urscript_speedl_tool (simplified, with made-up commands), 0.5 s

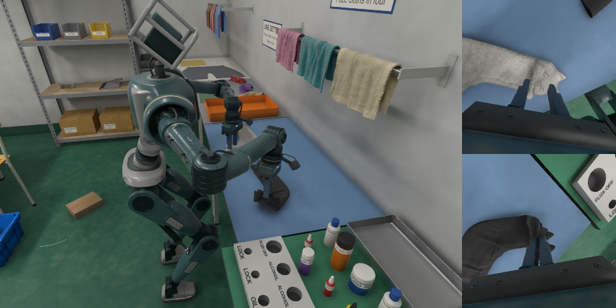R 125 597 718, -7 98 -20, -42 -21 -88, 5. L 6 628 1121, 0 100 0, -55 0 -83, 37. Base. Camera 1472, 0 52 86, 100 0 0

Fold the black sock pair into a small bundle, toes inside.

right: speedl(in_tool([0.003, -0.102, -0.045, -0.28, -0.01, -0.13]), a=5)
right: rq_move(242)
left: speedl(in_tool([0.000, 0.000, 0.000, 0.00, 0.00, 0.00]), a=5)
left: rq_move(170)
set_base([0.000, 0.000, 0.000])
